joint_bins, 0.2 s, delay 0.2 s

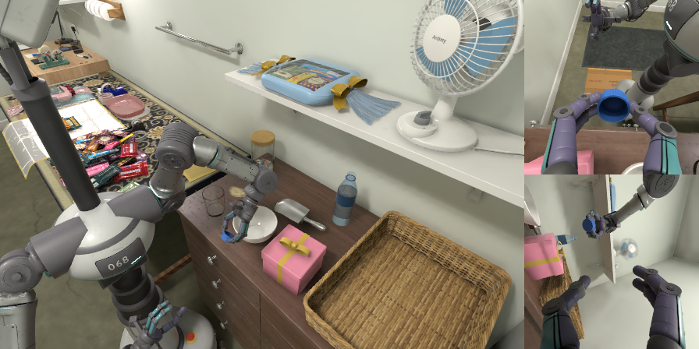R joints 32 30 130 106 -15 -36 -108, 298 35 169, 3 88 47, -1 -47 88, 44, tips 0 -28 96, 8 27 97, -8 27 96. L joints 156 -1 -44 111 45 -93 -62, 250 232 210, -2 -71 -70, -100 2 0, 26, tips 0 21 96, 8 -15 96, -8 -16 97. Torso joints 227. Camera 665 -44 807, -56 54 -63, 69 72 0

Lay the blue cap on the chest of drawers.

128 128 128 128 128 128 128 135 128 128 128 128 128 128 128 128 128 118 129 91 126 115 136 95 33 128 126 126 128 130 127 128 130 127 128
